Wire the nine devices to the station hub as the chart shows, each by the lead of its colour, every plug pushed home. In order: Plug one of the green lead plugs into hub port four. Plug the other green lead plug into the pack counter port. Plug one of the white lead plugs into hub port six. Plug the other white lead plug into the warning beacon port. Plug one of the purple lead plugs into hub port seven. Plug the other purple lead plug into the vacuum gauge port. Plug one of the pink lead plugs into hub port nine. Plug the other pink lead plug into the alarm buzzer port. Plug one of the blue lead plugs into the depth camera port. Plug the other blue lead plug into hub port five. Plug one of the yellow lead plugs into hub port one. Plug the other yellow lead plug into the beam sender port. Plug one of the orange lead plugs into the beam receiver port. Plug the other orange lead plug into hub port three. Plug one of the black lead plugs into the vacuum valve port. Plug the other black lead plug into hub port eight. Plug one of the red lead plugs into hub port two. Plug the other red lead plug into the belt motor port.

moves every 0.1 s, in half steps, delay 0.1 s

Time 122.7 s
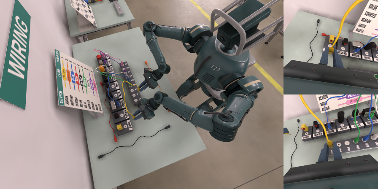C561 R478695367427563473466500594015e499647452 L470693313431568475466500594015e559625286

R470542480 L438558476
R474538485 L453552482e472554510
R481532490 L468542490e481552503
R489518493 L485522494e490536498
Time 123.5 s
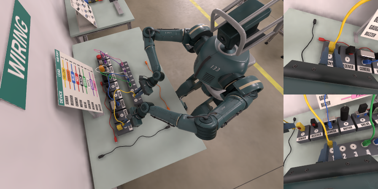C561 R471705362427563473465500594015e498652448 L456706308431568475466500594015e553638288

hold
hold
hold
hold
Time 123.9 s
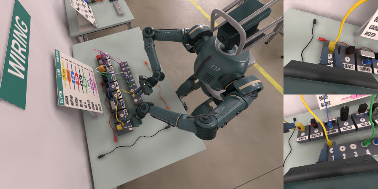C561 R471705362427563473465500594015e498652448 L456706308431568475466500594015e553638288

R500510500 L500510503
R500522497502500499500 L498522504500500497500
R503530495 L497532505
R503532495502500496500e500512487 L498534507500500497500
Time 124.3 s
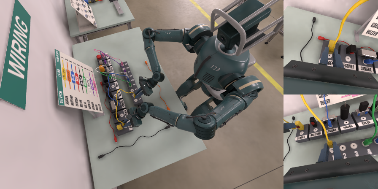C561 R471709362427563474465500594015e498654447 L456710309432569475466500594015e551640289

R503528497e499506490 L500528506
R502520499 L500520503
R500516500 L500516500
R500514500 L500514500
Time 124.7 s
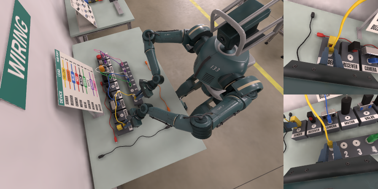C561 R471714361428565474466500594015e498656446 L456715310432569475466500594015e550643290

R500518500 L500518500
R500522500 L500522500
R498526501 L499526498
R498528501 L499528498
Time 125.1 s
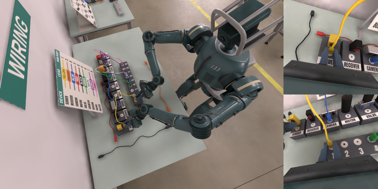C561 R471716361427563473466500594015e498658445 L456718310432569475466500594015e550646290

R498530501 L499530498
R498532501 L499534498
hold
R498526501
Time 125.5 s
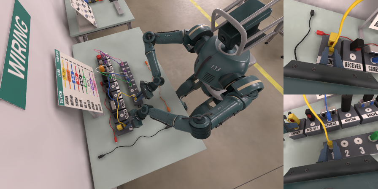C561 R471717361427562473466500594015e498660445 L456719310431568475466500594015e550647290

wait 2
R498514501 L499516498
R498506501 L499506498
R498502501 L499502498e500488503
R498502501503500497515 L499502498500500497515
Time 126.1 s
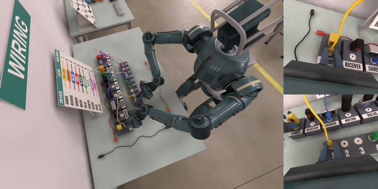C561 R471717361428564474465500594015e498659445 L456719310432569475466500594015e550646290

R498502501502500499500 L499500498
hold
hold
hold
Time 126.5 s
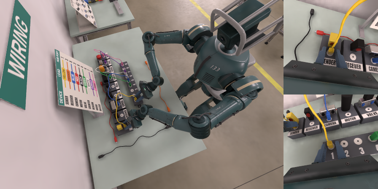C561 R471718361428565474465499594030e498659445 L456719310433569475466501594030e550645290

hold
hold
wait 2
R518484506 L516484507
R536468514 L536464514
